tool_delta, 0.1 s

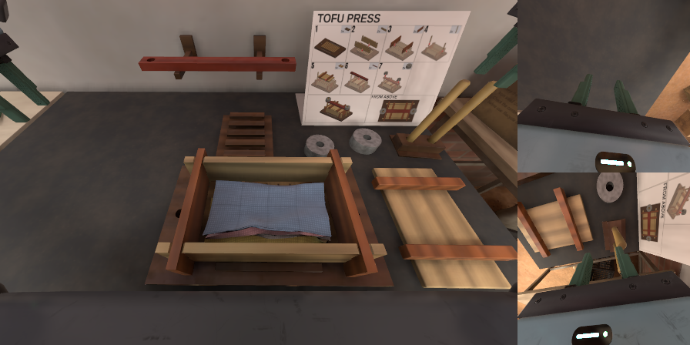R 451 169 349, -6 100 -2, 0 2 100, 43. L -417 194 281, 1 100 -1, -2 -1 -100, 40. Base. Head 0 55. Camera 407, 0 82 57, 100 0 0

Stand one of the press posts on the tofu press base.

R499509503500508500500 L500500500
